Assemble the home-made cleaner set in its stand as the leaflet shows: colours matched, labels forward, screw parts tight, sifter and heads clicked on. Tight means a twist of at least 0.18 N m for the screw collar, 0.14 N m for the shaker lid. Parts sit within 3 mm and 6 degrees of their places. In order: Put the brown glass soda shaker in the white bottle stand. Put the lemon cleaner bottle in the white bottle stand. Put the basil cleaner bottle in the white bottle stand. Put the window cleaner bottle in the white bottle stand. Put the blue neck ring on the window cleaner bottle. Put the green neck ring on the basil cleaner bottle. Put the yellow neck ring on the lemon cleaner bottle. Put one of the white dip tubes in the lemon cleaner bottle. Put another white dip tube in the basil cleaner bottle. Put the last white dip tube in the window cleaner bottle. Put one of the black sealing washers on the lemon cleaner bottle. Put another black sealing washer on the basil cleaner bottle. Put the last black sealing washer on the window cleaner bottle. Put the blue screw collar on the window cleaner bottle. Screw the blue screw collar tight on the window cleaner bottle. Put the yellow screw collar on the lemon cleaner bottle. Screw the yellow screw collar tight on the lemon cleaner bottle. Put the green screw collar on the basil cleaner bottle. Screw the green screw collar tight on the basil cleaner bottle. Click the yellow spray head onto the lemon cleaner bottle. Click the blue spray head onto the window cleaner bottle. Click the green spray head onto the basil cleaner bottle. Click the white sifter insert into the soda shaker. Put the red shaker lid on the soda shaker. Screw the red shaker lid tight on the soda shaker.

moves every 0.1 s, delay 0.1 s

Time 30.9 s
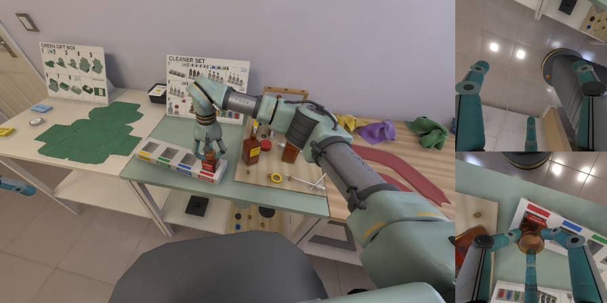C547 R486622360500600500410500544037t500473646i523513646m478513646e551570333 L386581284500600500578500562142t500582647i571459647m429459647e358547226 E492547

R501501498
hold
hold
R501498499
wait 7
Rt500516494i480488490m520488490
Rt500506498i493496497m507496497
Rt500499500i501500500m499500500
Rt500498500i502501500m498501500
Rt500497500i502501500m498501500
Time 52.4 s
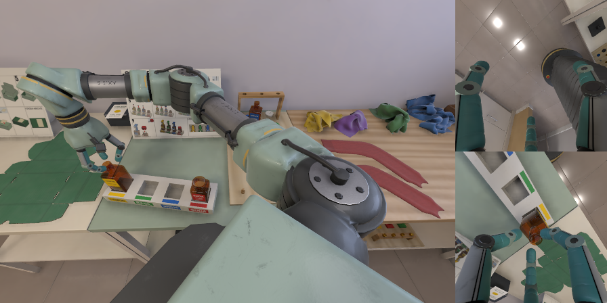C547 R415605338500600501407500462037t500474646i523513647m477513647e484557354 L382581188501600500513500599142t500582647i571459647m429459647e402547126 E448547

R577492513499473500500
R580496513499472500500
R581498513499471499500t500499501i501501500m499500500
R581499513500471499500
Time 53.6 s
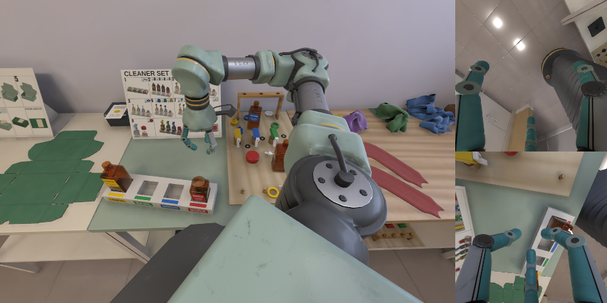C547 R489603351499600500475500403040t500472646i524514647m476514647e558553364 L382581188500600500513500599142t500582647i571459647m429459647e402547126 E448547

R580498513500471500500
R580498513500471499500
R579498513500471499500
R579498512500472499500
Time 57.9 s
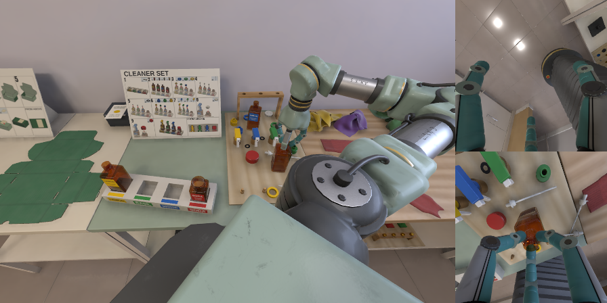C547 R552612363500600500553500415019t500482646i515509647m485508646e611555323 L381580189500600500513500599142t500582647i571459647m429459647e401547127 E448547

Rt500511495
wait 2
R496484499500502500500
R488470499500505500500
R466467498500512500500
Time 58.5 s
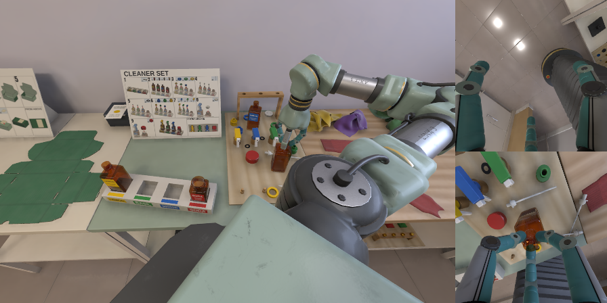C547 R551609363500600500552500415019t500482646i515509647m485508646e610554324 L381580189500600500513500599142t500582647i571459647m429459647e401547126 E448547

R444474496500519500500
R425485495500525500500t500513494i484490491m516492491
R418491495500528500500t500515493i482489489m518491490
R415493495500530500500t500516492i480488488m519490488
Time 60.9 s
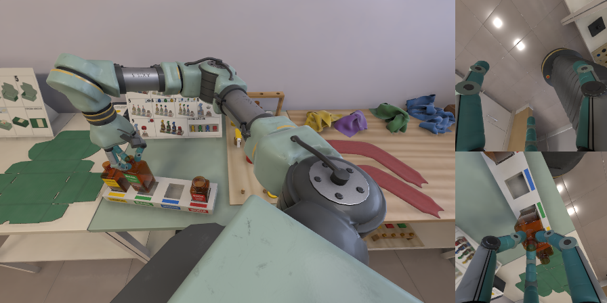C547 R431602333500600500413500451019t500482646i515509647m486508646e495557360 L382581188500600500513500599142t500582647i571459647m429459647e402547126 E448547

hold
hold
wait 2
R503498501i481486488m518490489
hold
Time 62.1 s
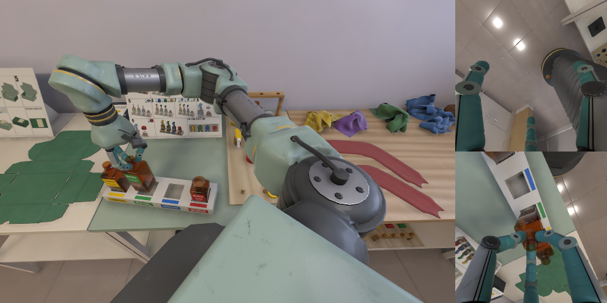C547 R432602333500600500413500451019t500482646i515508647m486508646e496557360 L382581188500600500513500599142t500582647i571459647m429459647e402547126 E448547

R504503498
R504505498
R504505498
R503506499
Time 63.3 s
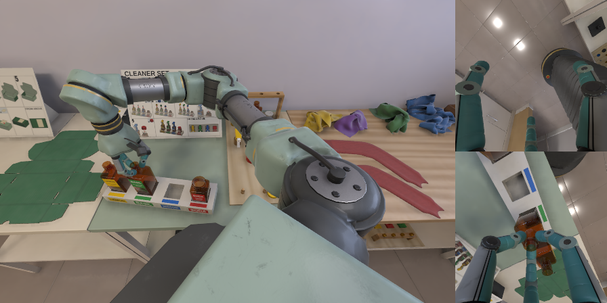C547 R433609333500600500413500451019t500482646i515508647m486509646e497562360 L382581188500600500513500599142t500582647i571459647m429459647e402547126 E448547

R501506500
R501506500
R502506500
R502506500
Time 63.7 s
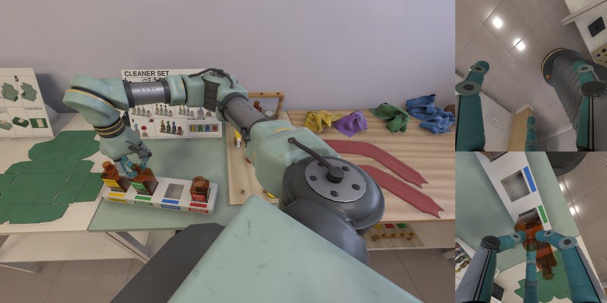C547 R432611333500600500413500451019t500482646i515508647m486508646e497563360 L382581188500600500513500599142t500582647i571459647m429459647e402547126 E448547

R502504500
hold
hold
R501498500
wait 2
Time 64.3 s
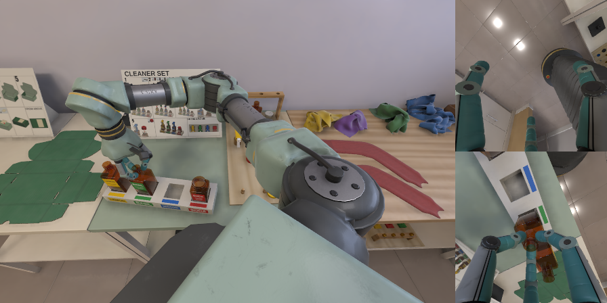C547 R432612333500600500413500451019t500482646i515508647m486508646e497564360 L382581188500600500513500599142t500582647i571459647m429459647e402547126 E448547

R502499500
Rt500515492i482489489m515489490
Rt500507497i492495496m507495496
Rt500499500i501500500m499500500
Rt500498500i501501500m499501500
Rt500497500i502501500m498501500
Rt500497500i503502500m497502500
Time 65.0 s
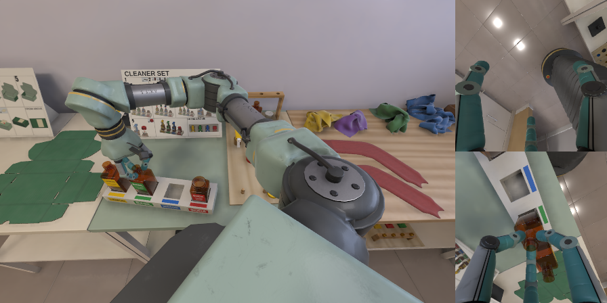C547 R432612333500600500413500451023t500480646i517509647m484510647e497564360 L382581188500600500513500599142t500582647i571459647m429459647e402547126 E448547

Rt500493500i507504500m493504500
Rt500495500i506503500m493504500
Rm495502500
Ri501501500m498501500
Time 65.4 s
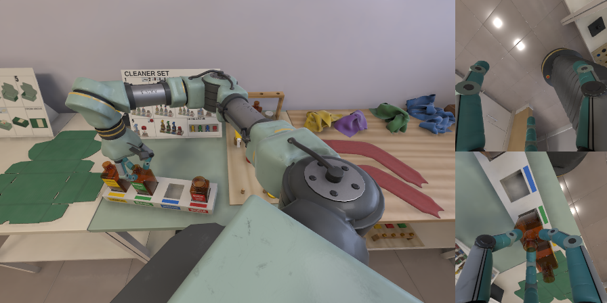C547 R433612333500600500413500451036t500474646i522512647m478513647e497564360 L382581188500600500513500599142t500582647i571459647m429459647e402547126 E448547

hold
R503490502
R507477504
R520472516
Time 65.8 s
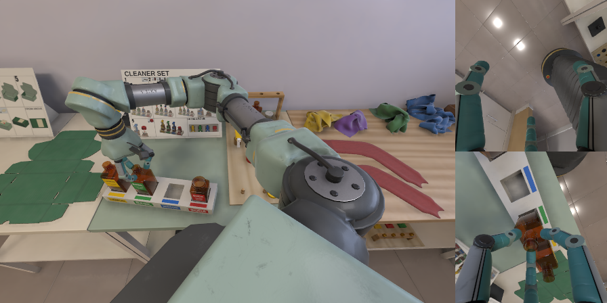C547 R433610333500600500413500451037t500473646i523513647m477513647e497562361 L382581188500600500513500599142t500582647i571459647m429459647e402547126 E448547

R536476530500499500500
R551485544i501500500
R559492552
R561496554
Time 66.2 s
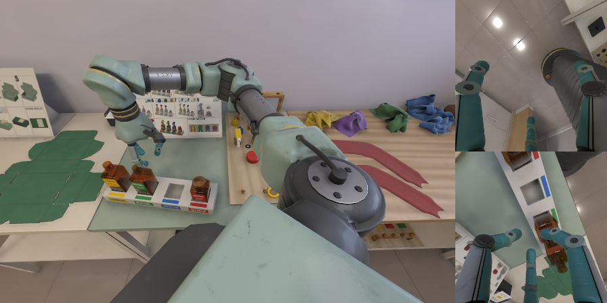C547 R446604345500600500413500450038t500473646i523513647m477514647e512558366 L382581188500600500513500599142t500582647i571459647m429459647e402547126 E448547

R562497554t500499500i500501500
R561498554500499499500
R561498554
R561498554
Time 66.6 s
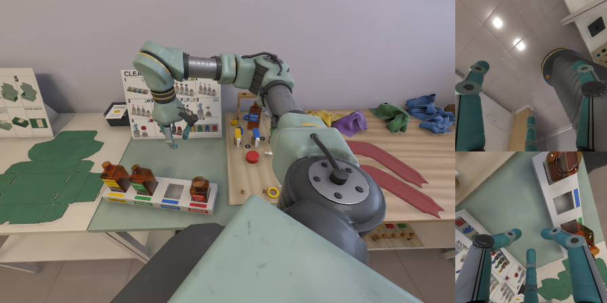C547 R464604362500600500414500450039t500473646i523514647m477514647e534556368 L382581188500600500513500599142t500582647i571459647m429459647e402547126 E448547

R562498554500499500500i501500499m499500500
R562498554
R562498554i501500500
R562498554501499500500
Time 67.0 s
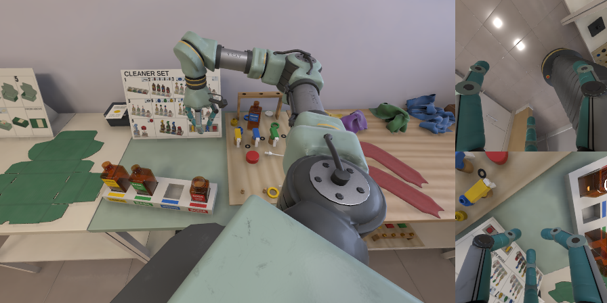C547 R483603380500600499414499449039t500473646i524514646m476514647e552555366 L382581188500600500513500599142t500582647i571459647m429459647e402547126 E448547

R562498553t500499500m500501500
R561498553
R561498553
R561498553500499499500
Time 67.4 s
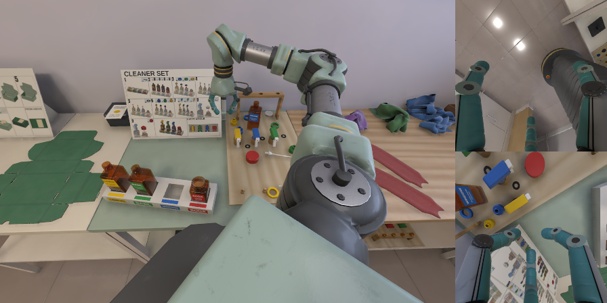C547 R502603397500600500414499448041t500472646i524514647m476514647e563554362 L382581188500600500513500599142t500582647i571459647m429459647e401547126 E448547

R561498553m499500500
R557498550
R552498545501499500500
R545498538
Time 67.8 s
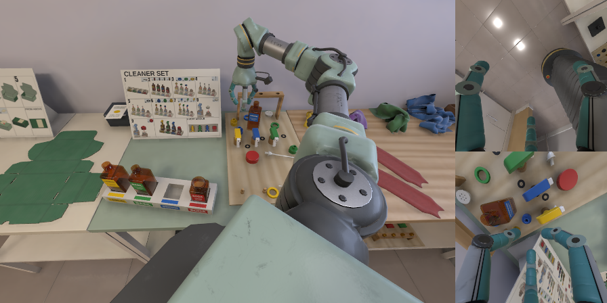C547 R521603414500600499415499448041t500472646i524514647m475514647e566553361 L381581188500600500513500599142t500582647i571459647m429459647e401547126 E448547

R538498532
R530498525
R522498519
R515498512
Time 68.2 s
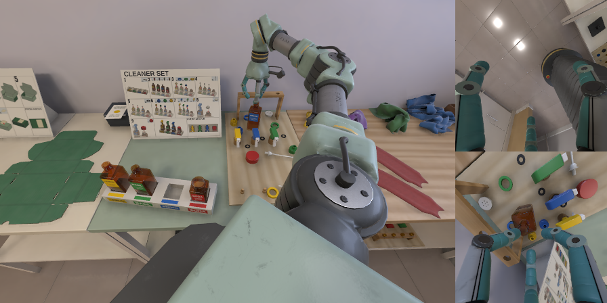C547 R531603423500600499415499447041t500472646i524514647m475514647e565553362 L381581188500600500513500599142t500582647i571459647m429459647e401547126 E448547

hold
hold
hold
hold
hold
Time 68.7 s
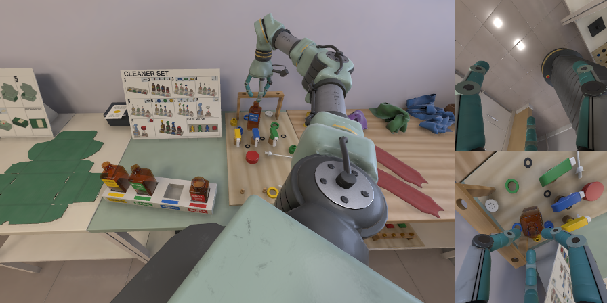C547 R533603425500600500415500447041t500472646i524514647m475514647e564552362 L382581188500600500513500599142t500582647i571459647m429459647e401547126 E448547

hold
R499498498
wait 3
R499508498
R499518497
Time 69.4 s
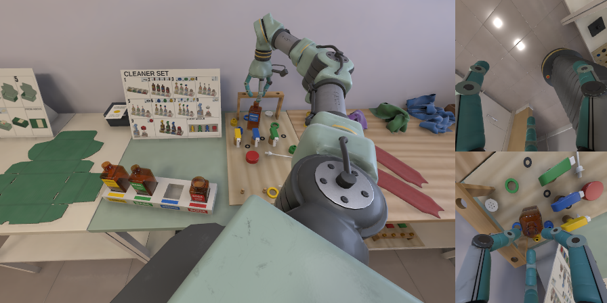C547 R533603425500600500415500447041t500472646i524514647m475514647e564552362 L382581188500600500513500599142t500582647i571459647m429459647e401547126 E448547

R499527497
R500527498
R501519499
R501510499
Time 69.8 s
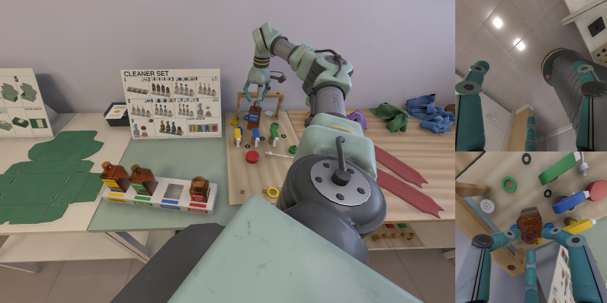C547 R532611424500600500415500447041t500472646i524514647m475514647e565555362 L382581188500600500513500599142t500582647i571459647m429459647e401547126 E448547

hold
hold
hold
Rt500504500i496498500m504498500
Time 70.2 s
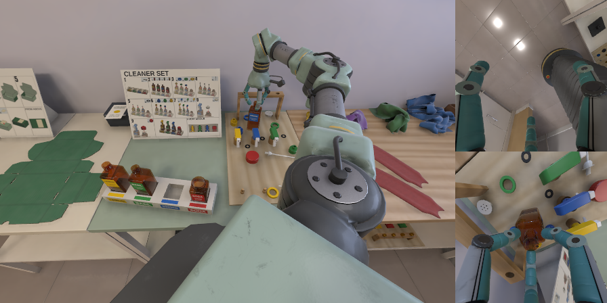C547 R533613424500600500415500447041t500472646i524514647m475514647e565556362 L382581188500600500513500599142t500582647i571459647m429459647e401547126 E448547

Rt500505500i495497500
Rm505497500
Rt500505500i495497500m505497500
Rt500505500i495497500m505497500
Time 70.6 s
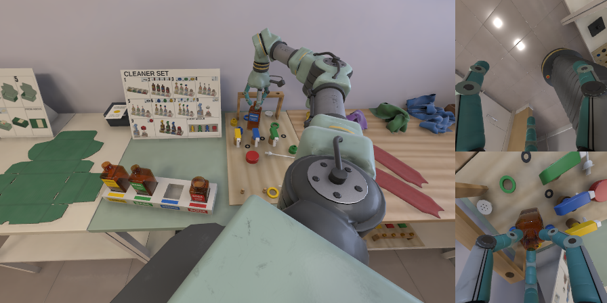C547 R533613424500600500415500447030t500477646i519511647m480512647e565556362 L382581188500600500513500599142t500582647i571459647m429459647e401547126 E448547

Rt500505500i495497500m505497500
Rt500505500i495497500m505497500
Rt500499500i499499500m505497500
Rt500502499i497498498m502499499
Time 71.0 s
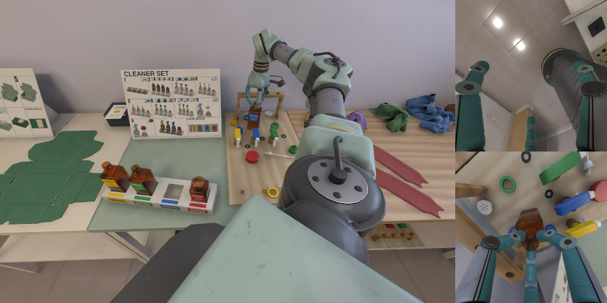C547 R533612424500600500415500447022t500480647i516509648m485509648e565556362 L381581188500600500513500599142t500582647i571459647m429459647e401547126 E448547

Rt500508496i490494494m509495495
Rt500514494i484491491m514492491
hold
Rt500512495
hold
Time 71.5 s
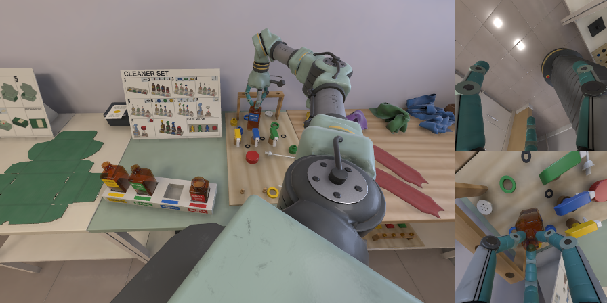C547 R533613424500600500415500447019t500482646i515509646m486508646e565556362 L382581188500600500513500599142t500582647i571459647m429459647e401547126 E448547

hold
R500482499
R500465499
R498447498
R495438494
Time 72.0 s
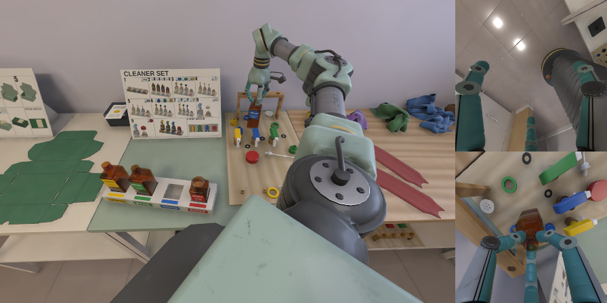C547 R532605424500600500415500447019t500482646i515509646m486508646e564553362 L382581188500600500513500599142t500582647i571459647m429459647e401547126 E448547

R484440485500499500500t500513494i483490491m515491491
R471449474500498500500t500515493i481489489m517490490
R455468462500497499500t500516492i480488487m519489488
R444487453500497499500
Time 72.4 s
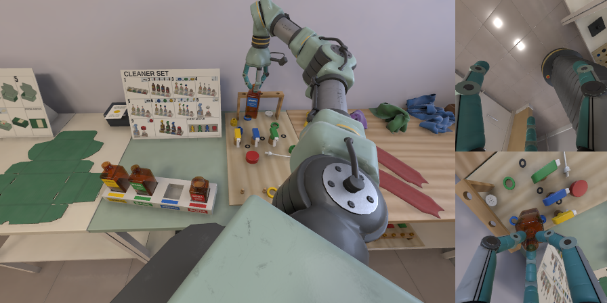C547 R525589418500600500416500446019t500482646i515509646m486508646e563548362 L382581188500600500513500599142t500582647i571459647m429459647e401547126 E448547

R438501448500497500500i480488488e494502502
R437508445500497500500
R439511442499497501500
R441511439499497500500
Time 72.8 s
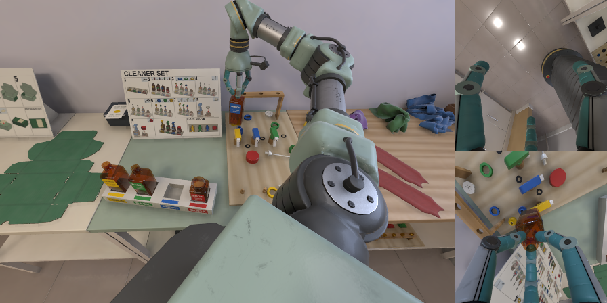C547 R505590402501600501418501443019t500482646i515508646m486508646e561549363 L382580188500600500513500599142t500582647i571459647m429459647e401547126 E448547

R444511436499497501500
R446510434499497501500
R448510432499497501500
R450509431499497501500
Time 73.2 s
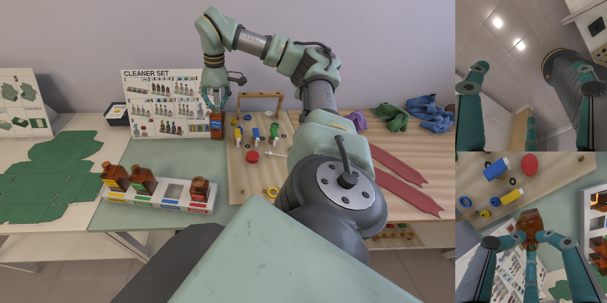C547 R488594382500600501420501440019t500482646i515508646m486508646e554551365 L382580188500600500513500599142t500582647i571459647m429459647e401547126 E448547

R452509430499497500500
R453509430500497500500
R455510429500497500500
R457509430500497501500
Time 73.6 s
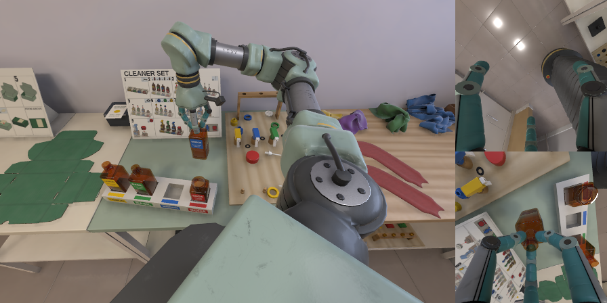C547 R472597360501600501422501438019t500482646i515508646m486508646e540554368 L382581188500600500513500599142t500582647i571459647m429459647e402547126 E448547

R461509433
R465507439499498501500
R471506448
R477504457499498500500
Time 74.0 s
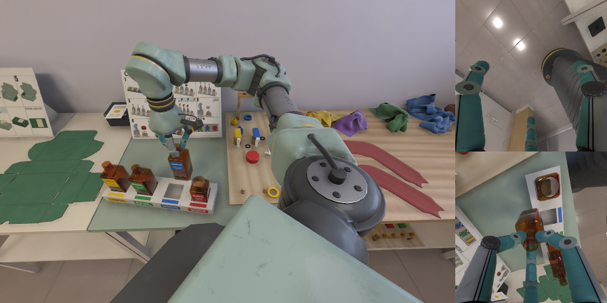C547 R461600340500600501423501436019t500482646i515508646m486508646e523558367 L382581188500600500513500599142t500582647i571459647m429459647e402547126 E448547

R483503468
R488501477m518488488
R493500486
hold
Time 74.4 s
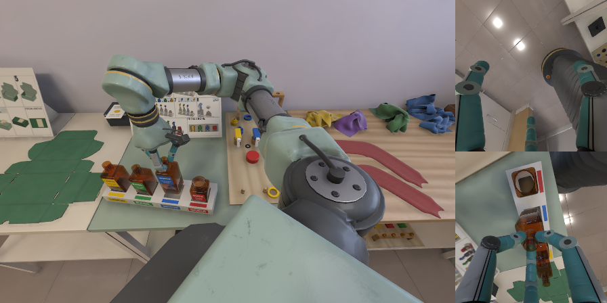C547 R456602331501600500424501435018t500482646i515508646m486508646e514560366 L382581188500600500513500599142t500582647i571459647m429459647e402547126 E448547

hold
hold
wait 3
R503499501
hold
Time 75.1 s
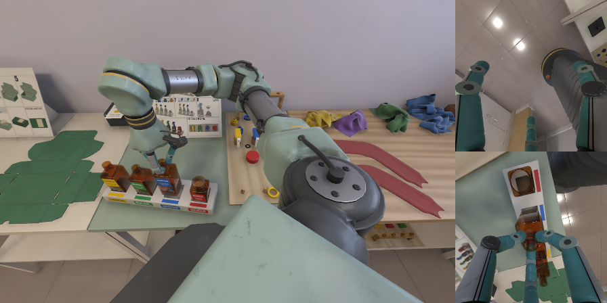C547 R455602330500600500424500435018t500482646i515508646m486508646e513560366 L382581188500600500513500599142t500582647i571459647m429459647e402547126 E448547

hold
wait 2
R501499500
R502501500
R502503500
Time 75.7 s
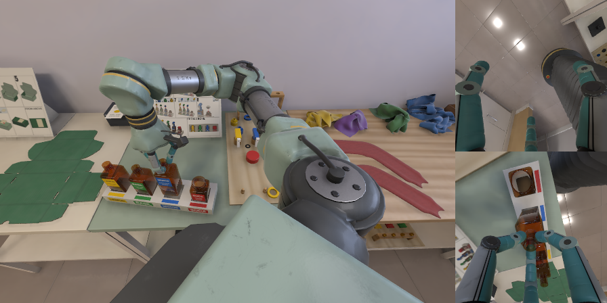C547 R456602330500600500424500435018t500482646i515508646m486508646e513561366 L382581188500600500513500599142t500582647i571459647m429459647e402547126 E448547

R503505499
R503505499
R503506499
R502506500
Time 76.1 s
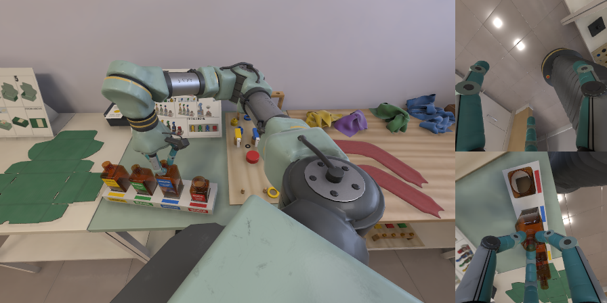C547 R456604330501600500424500435018t500482646i515508646m486508646e514562366 L382581188500600500513500599142t500582647i571459647m429459647e402547126 E448547

R502506500
R502506500
R502506499
R501506499
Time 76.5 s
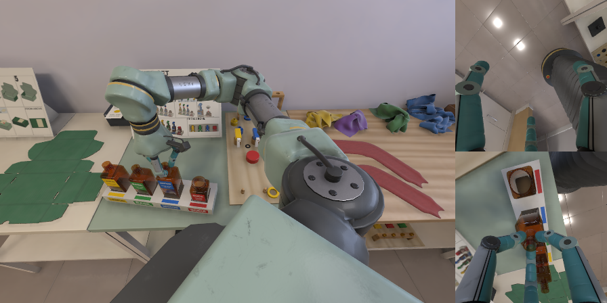C547 R456606330500600500424500435018t500482646i515508646m486508646e514564366 L382581188500600500513500599142t500582647i571459647m429459647e402547126 E448547

R501506500
R501506500
R501506500
R502506500
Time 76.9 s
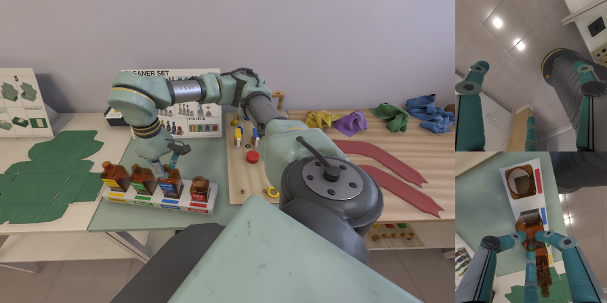C547 R456609330500600500424500435018t500482646i515508646m486508646e515565366 L382581188500600500513500599142t500582647i571459647m429459647e402547126 E448547

R502506500
R502506500
R501506500
R501505500
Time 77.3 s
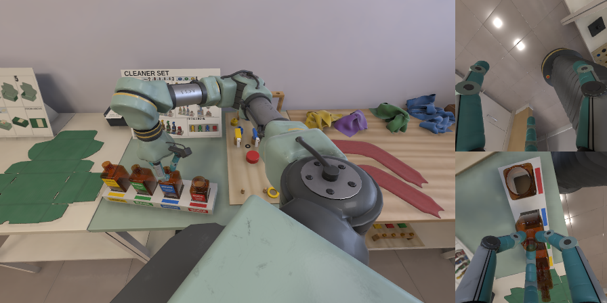C547 R456611330500600500424500435018t500482646i515508646m486508646e515567366 L382581188500600500513500599142t500582647i571459647m429459647e402547126 E448547

R501503500
hold
hold
R502501500
hold
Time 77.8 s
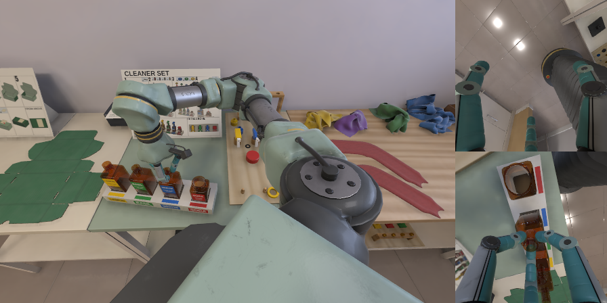C547 R456612330500600500424500435018t500482646i515508646m485508646e515567366 L382581188500600500513500599142t500582647i571459647m429459647e402547126 E448547

R501499500
hold
hold
R502499500
R501498500t500517492i481488489
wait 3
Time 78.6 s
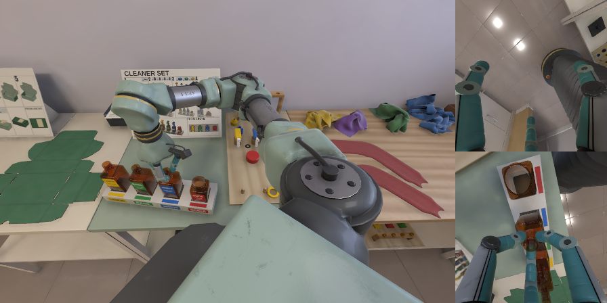C547 R456612330501600500424500435019t500482646i515508646m485508646e515567365 L382581188500600500513500599142t500582647i571459647m429459647e402547126 E448547

hold
R502499500t500509496i490494495m510494495
Rt500500499i499500500m501500500
Rt500498500i501501500m499501500
Rt500497500i502501500m498501500
Rt500497500i503501499m497501499
Rt500494500i507504500m494503500
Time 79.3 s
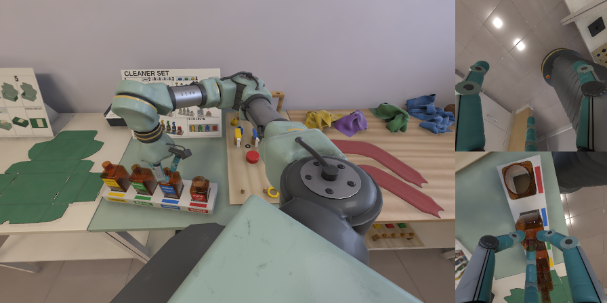C547 R456612330500600500424500435025t500479646i517510647m483510646e515567366 L382581188500600500513500599142t500582647i571459647m429459647e402547126 E448547

Rm494503500
Ri504503500
R501499500
hold
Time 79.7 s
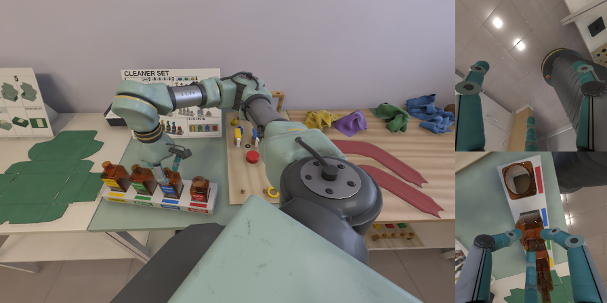C547 R456612330500600500424500435037t500474646i523513646m477513646e515567366 L382581188500600500513500599142t500582647i571459647m429459647e402547126 E448547

R502492501500498501500
R505479504500494501500
R513471513501482501500
R523470526502465501500
R533476537503449500500
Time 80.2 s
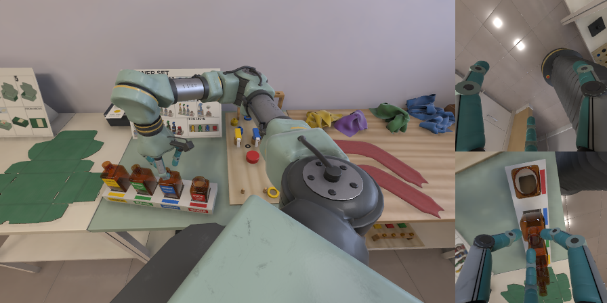C547 R459605333499600501435500424037t500474646i523513646m477513646e519561367 L382581188501600500513500599142t500582647i571459647m429459647e402547126 E448547

R538482544504439500500
R540487547504435499500
R541491547505434498500
R541494547505434498500
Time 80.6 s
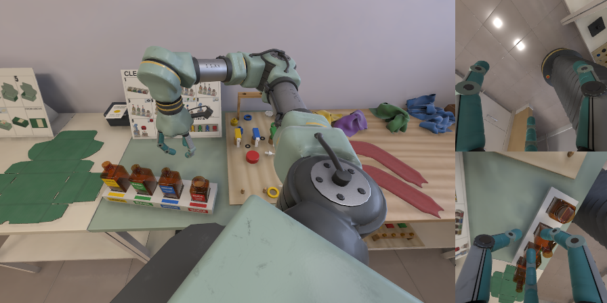C547 R470601348498600504498504400037t500474646i523513646m477513646e537552368 L382581188500600500513500599142t500582647i571459647m429459647e402547126 E448547

R540498547506433497500
R540502547506433497500
R540506547506433496500
R541510548506433495500
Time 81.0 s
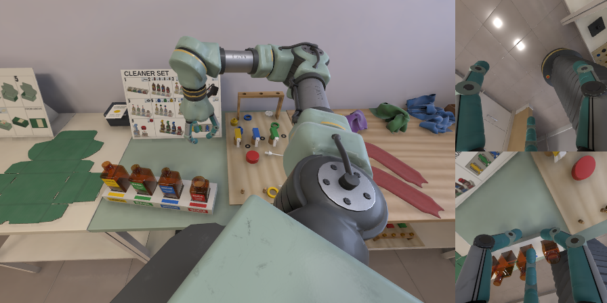C547 R482601363496600508565509424037t500474646i523513646m477513646e554550365 L382581188500600500513500599142t500582647i571459647m429459647e402547126 E448547

R541513548507433494500
R541516547507434494500
R540518547507434493500
R540520547508434493500
